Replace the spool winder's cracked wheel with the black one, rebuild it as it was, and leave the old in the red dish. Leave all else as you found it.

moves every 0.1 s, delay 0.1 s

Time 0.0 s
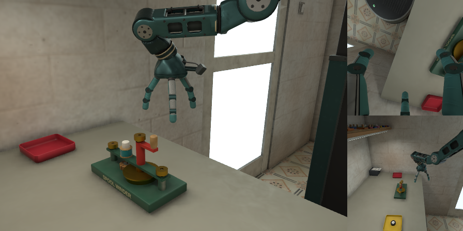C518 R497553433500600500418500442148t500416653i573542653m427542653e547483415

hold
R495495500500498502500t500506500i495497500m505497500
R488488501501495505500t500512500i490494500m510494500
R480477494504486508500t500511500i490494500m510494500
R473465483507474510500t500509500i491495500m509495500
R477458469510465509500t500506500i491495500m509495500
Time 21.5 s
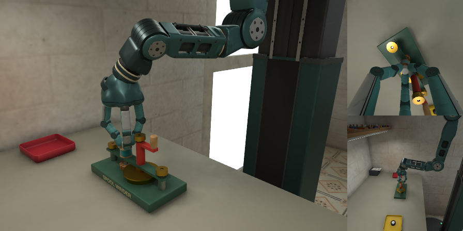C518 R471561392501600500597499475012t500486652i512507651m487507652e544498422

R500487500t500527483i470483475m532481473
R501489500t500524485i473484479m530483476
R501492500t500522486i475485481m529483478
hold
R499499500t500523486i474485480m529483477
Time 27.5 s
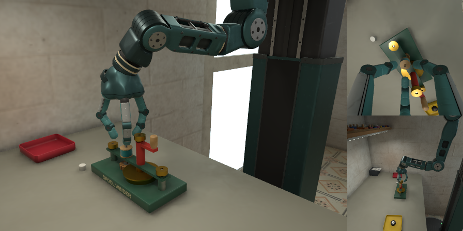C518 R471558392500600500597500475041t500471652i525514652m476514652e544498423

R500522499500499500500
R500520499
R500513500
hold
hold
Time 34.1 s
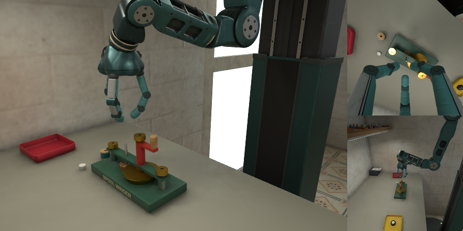C518 R475543390499600500569501428027t500477651i518511651m481511651e538497417

R523499472500508499500
R513509483500506499500
R505510493
hold
R500500500499500500500
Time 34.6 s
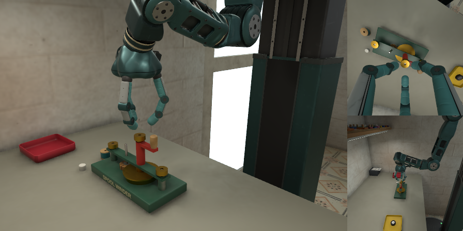C518 R481544382500600501563500422034t500475652i522513653m479512652e538497414

hold
R500500500
hold
hold
hold
R500508500
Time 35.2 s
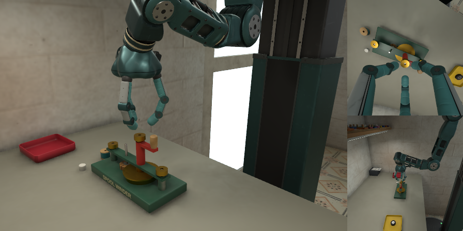C518 R481544382500600500563500422034t500475652i522513653m479512652e538497414

R500517500
R500522500
R500520500t500502500i497498500m502499500
R500512500t500508500i495497500m507496500
Rt500510500m504498500
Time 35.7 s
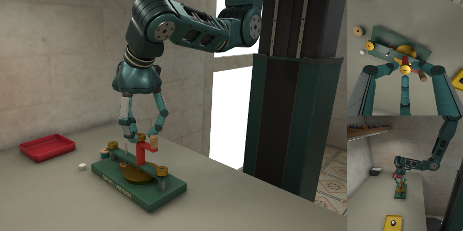C518 R481553382500600500563500422026t500479652i519511653m482511653e538497415

R500500500t500504500i495497500m504497500
R500500500500497500500t500499500i495497500m504497500
R501500500500481500500t500505498i494497497m505497498
R501500500500464500500t500512495i487492493m513492493
R500500500500454500500t500519491i479488487m520488487
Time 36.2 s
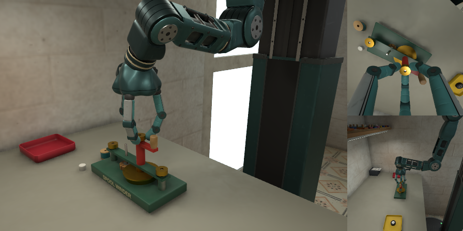C518 R481553382500600500584500446020t500482652i516509653m485509652e542498418

R500500501500452500500t500520490i479487486m522487485
R501500501500452501500
R499499501499455501500t500518490m520488487
R499499500499470501500i480488487
Ri480488487
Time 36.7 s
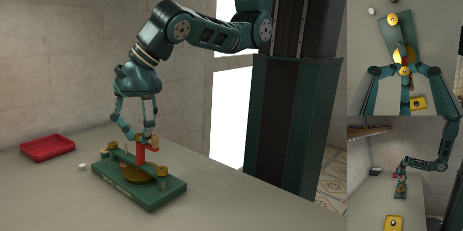C518 R482553382500600500599500511019t500482652i515509652m485508651e549499426

hold
Rt500516492i483489490m517489490
Rt500518491i482488488m518488488
Rt500519490i480487487m519487487
Ri481487487m519487487
Ri481487487m519487487
Rt500514493i485490491m515490491
R499498500t500505498i495496497m505496497
R499498500500503500500t500499500i501500500m499500500
R499498500500518499500t500499500
R499498500500534499500t500503499i496498499m504498499
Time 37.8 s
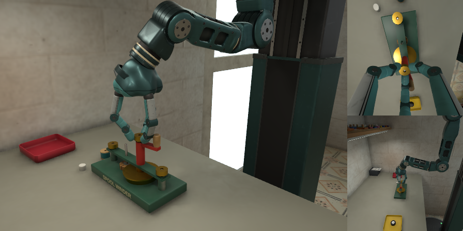C518 R481553382500600500600500502023t500480653i516510652m483510652e549499425

R499499500500544500500t500512495i486492493m515492493
R500500500501543500500t500518491i479488487m522487487
R500501500501528500500t500516492i480489488m520488488
R500501500500508500500t500517491i478487486m522487486
R500501500500484500500t500519490i476486484m524486484
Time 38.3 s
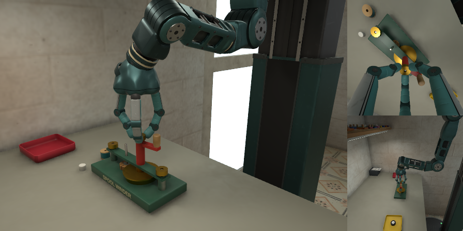C518 R481553382500600500587500451019t500482652i515509652m485509652e543498420

R501501500500465500500t500521489i473485482m527485482
R501501500500456500500
R500501501500457500500i473485481
R500501501500472500500m526486482
hold
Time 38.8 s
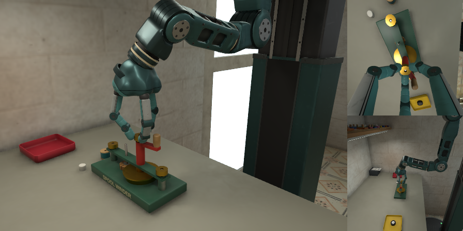C518 R481553382500600500600500510018t500483651i516509652m485508651e549499426

hold
hold
hold
R500499501t500510495i485492492m514492492
R500498501500503500500t500501500i499500500m501500500
R501499501500523500500t500499500i501500500m499500500
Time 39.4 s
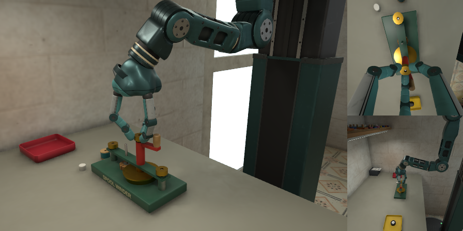C518 R481553382500600500600500510020t500482652i516509652m485509652e549499426

R501499501500545500500t500499500i501501500m499501500
R500500500500559500500t500499499i502501499m499501499
R499499499500563500500t500503499i497498499m503498499
R499499499501563500500t500511496i486492494m515491493
R499500499501560500500t500519491i477487486m524486485
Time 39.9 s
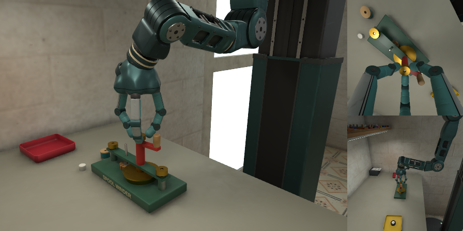C518 R481552382500600499565500424021t500481652i516509652m484509652e539497416

R500501500501541500500t500522488i474485482m527485482
R500501500500515499500
R501501500500481499500t500520489m525486483
R501501500500454499500
R501501500500440500500m525486484
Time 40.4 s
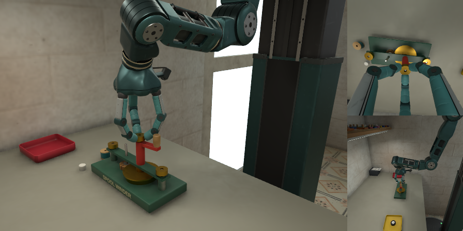C518 R481553382500600500552500414019t500483651i515509651m485509651e538497414

R501501500500436500500
R501501501499435500500
R501501501499438501500
R500501501499459502500
R500501501500482501500
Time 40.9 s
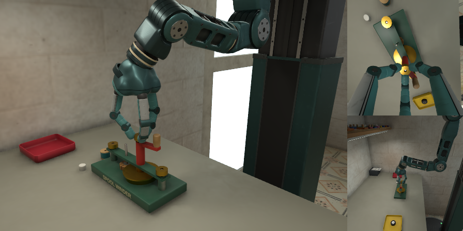C518 R481553382500600500600500504018t500483651i515509651m485509651e549499426

hold
R500501501500499500500
Rt500516492i479487487m520489488
R500500501t500506497i491495496m508495496
R500499501500502500500t500499500i500500501m500500501
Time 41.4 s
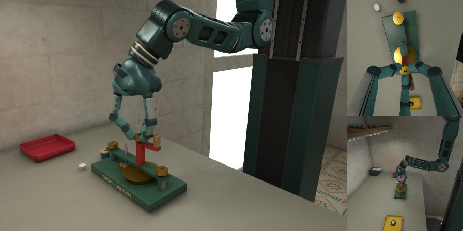C518 R481552382500600500599500511019t500482651i516509651m485509651e549499426

R501499501500521500500t500499500i501501500m499500500
R501500500500544500500t500499500i501501500m499501500
R500500500500558500500t500499499i502501499m499501499
R499500499500562500500t500499500i500500501m499500500
R499499499500563500500t500498501i497498501
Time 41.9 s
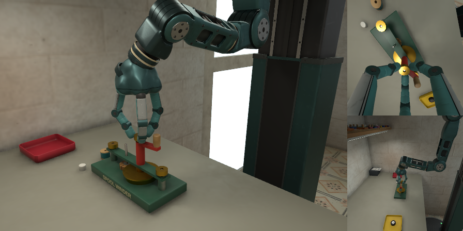C518 R481552382500600499582500442025t500479651i517510652m482511652e542498419

R499499499501562500500t500498501i497498501m499500500
R499500500501543500500m499500500
R499501500t500503499i496497497m504498498
R500502500500484499500t500507498i491495495m509495497
R500501500500456499500t500509496i489493493m511494495
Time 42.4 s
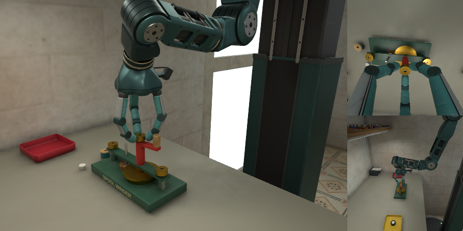C518 R481553382499600500536500407024t500479652i516509653m482510652e536496412

R500500500500440500500t500506497
R500500501499436500500
R500500501499436500500i490494495
R499500501500438501500t500505498i492495496m507496497
R499499500500457501500t500502500i497498499m503498499
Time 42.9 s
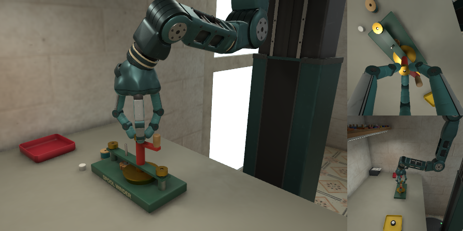C518 R481553382501600501600499495020t500481651i515509652m484509651e548499424

R499498500499483501500t500499500i501500500m499500500
R499498500499515500500t500499500
R500499500500542500500t500498499i501501499m499501499
R500500499500557500500t500498500
R499500499500562500500t500497502i500500501m498501501
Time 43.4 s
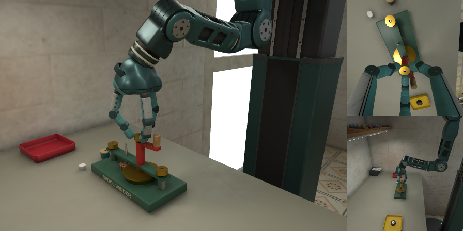C518 R481552382500600500593500464025t500478651i517510652m482510651e545498422

R499500500500564500500t500497502i497498501
R500499500501563500500t500498501i501500500m498501501
R500500500501546499500t500503498i496498497m503498498
R500501500t500507497i493496495m508495496
R500502500500487499500t500508497i490494495m510494496
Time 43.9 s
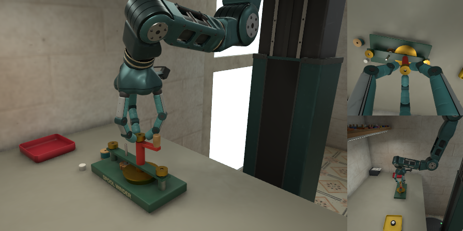C518 R481552382500600500535500406025t500477652i517510652m482510651e535496411

R500501500500458500500
R501500500500442500500t500502499i493496497m504498498
R501500500500437500500m504498498
R500501500500436500500t500503499i492496497m506497498
R500501500500437500500t500504499
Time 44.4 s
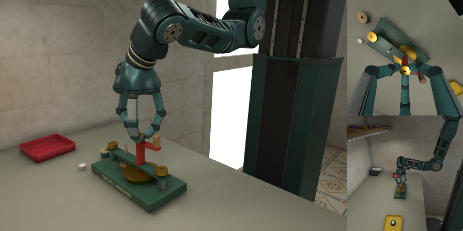C518 R481553382501600500592500461021t500480651i516509651m484509651e545498422

R500499500499455501500t500502500i497498499m503499499
R500499500499480501500t500499500i500500499m499500500
R500499500499512500500t500498500i501501500m499501500
R500499500500539500500
R500500500500556500500
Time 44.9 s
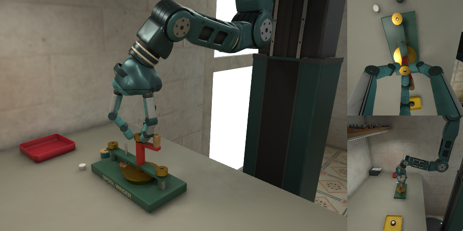C518 R481552382500600500599500487025t500478651i517510651m483510651e547499424

R500500499500563500500t500498501i502501501m498501501
R499500500501564500500t500503501
R499499500501564499500t500505501
R499500500501548499500t500502499i496497498m504498498
R500501500501524500500t500499500i498499500m502499500
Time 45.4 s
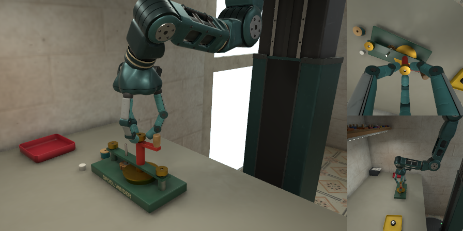C518 R481552382500600499544500410025t500481652i519511652m481511652e535496412

R501502500500491500500t500499500i496498500m503498500
R501501500500461500500i500500501m499501501
R501500501500442499500t500503499i496498498m503498499
R500500501500437500500t500507497i492495495m507496496
R499500501500437500500t500509496i490494494m509495495
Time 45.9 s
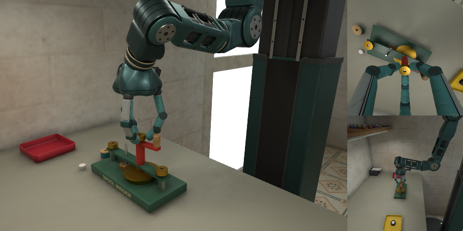C518 R481553382501600500580499440023t500479652i516509652m483510652e543498419

R500500500500437501500i492495496
R500499500499452501500t500507497
R500499500499476501500
hold
hold
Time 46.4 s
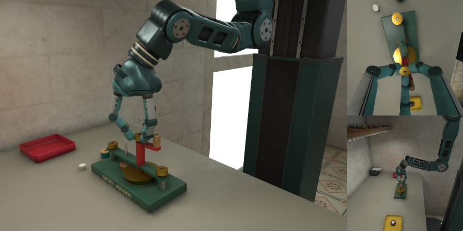C518 R481553382500600500599500512021t500481651i516509651m484509651e549499426

hold
R500498500t500503499i496498498m504498498
R500497500500504500500t500499500i500500501m499500500
R500498500500524500500i501501500
R500498500500545500500t500498500i501501500m499501500
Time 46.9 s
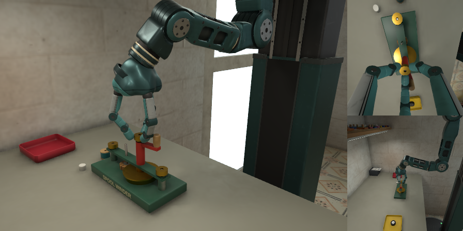C518 R481552382500600500600500490024t500479652i517510652m483510651e548499425

R500500500500558500500i502501499m499501500
R500500499500563500500t500501501i501500501m500500501
R500500500501564499500t500504501i501501501m498501501
R499500500501561499500i501501501
R499501501501541499500t500502499i498499499m502499499
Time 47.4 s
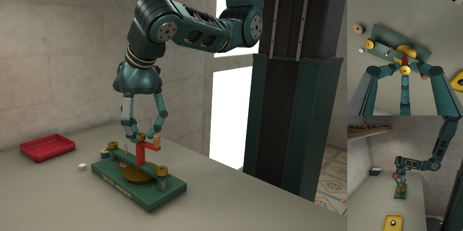C518 R481552382500600499548500412025t500481653i519511653m481511652e537497413

R500501500501515500500t500503497i493496497m507496497
R501501500500481500500t500506496i490494495m510494495
R501501500500454500500t500504498i493496497m506497498
R501500500500439500500t500505498
R501500501500436500500i493496497m505497498
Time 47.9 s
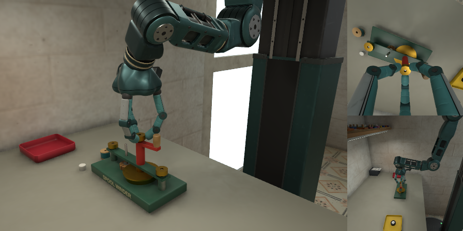C518 R481553382500600500576500436021t500481652i516509652m484509651e541498417

R500500501500436500500t500506498i493495497m507496497
R500500501500439500500t500505498i494496497m506496497
R500499500499459501500t500502499i498499499m502499499
R500498500499485501500t500499500i501500500m499500500
R500498500499518500500t500499500i501501500m499501500
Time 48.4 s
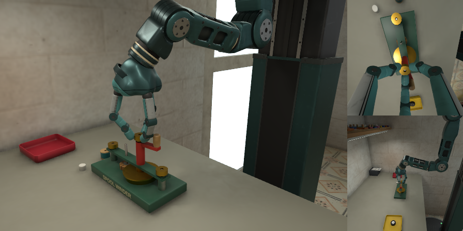C518 R481552382500600500600500508023t500480652i517510652m483510652e549499426

R500499500500543500500t500498500i502501500m498501500
R499500500500558500500i502501500m498501500
R500500500501562500500i500500501m500500501
R499500499500564500500i497498501m502499501
R500500499500562500500t500499501m503498501
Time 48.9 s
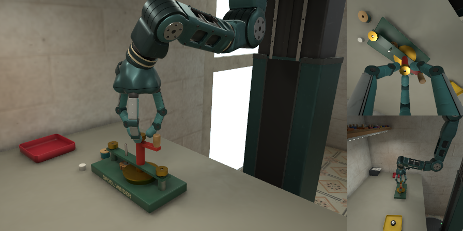C518 R481552382500600499567500426026t500478652i518510652m482511652e540497416

R499500500501543500500i496497500m504498500
R499501500i499499499m501499499
R500502500500484499500t500504498i494497497m505497497
R500501500500456499500t500507497i490494495m509495495
R501500501500440500500t500509496i488493494m511494495
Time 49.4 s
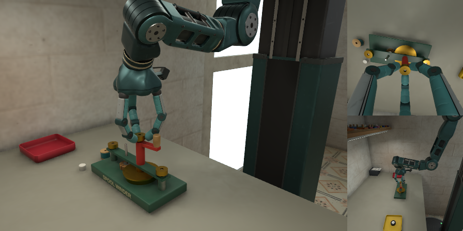C518 R481553382500600500559500419022t500479652i516509652m484509652e538497414

R501500501500437500500t500507497
R500500501499436500500
R500500501499438501500t500505498i490495495m508495496
R500499501499456502500t500502499i496498498m503498498
R500498501500482501500t500499500i501500500m499500500
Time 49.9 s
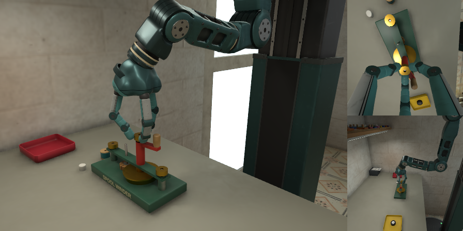C518 R481552382500600500600500508021t500480652i516509652m484509652e549499426

R499498500500515500500t500499500
R500499500500541500500t500498500i502501500m499501500
R500499500500557500500t500498500i502501500m499501500
R500499500500562500500t500499501i499500500
R499500499500564500500t500503501i499500500
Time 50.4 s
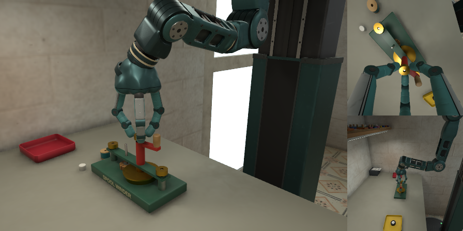C518 R481552382500600500583500445027t500477652i518510653m481511652e543498419

R499500499500563500500
R499500500501546500500t500505500
R500501500t500506500
R500502500500487499500t500503499i495497498m504498499
R501501500500458499500t500504497i492496496m507496497
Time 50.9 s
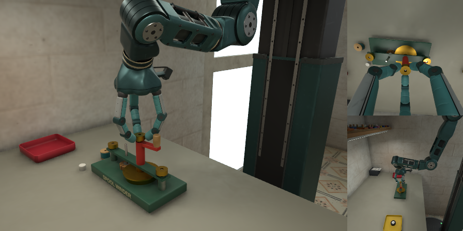C518 R481552382500600500541500409023t500482653i517510653m482510652e536496412

R501500500500441500500
R501500500500437500500t500505497i492495496
R500500500500437500500t500507497m507496497
R500500500499437500500t500508497i492495496
R499499500499454501500t500509496i491494495m508495496
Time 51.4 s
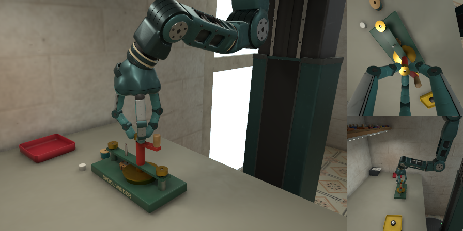C518 R481553382501600500600499502021t500481652i516509652m484509652e547499424

R499499500499479502500
Rt500508497i491494496m507495496
Rt500505498i494496498m505497498
R499499500500500500500i495496498m504497498
Rt500502499i497498499m502499499
R500498500500501500500t500500499i500500499m500500499
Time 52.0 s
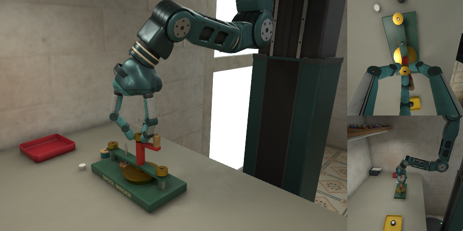C518 R481552382500600500599500512022t500481652i516509652m483510652e550499426

R500498500500517500500t500499500i501500500m499500500
R500499500500540499500t500498500i501501500m499501500
R500500500500556499500t500498500i502501500m498501500
R500500500500561500500t500499500i501500500m499500500
R500500499500563500500i496498500m503498500
